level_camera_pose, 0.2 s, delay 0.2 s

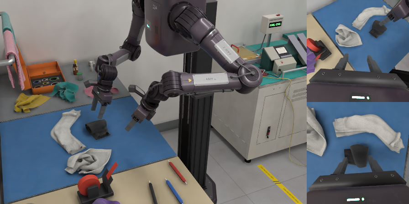R -273 850 1371, -32 94 -9, -55 -10 83, 64. L -92 768 1148, -53 82 20, 35 0 94, 59. Base. Camera 1744, 0 50 86, 100 1 0
R432713593468594491445490583064 L477692537447582520535500594059 B500500500

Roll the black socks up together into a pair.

R429714598480593470446515583072
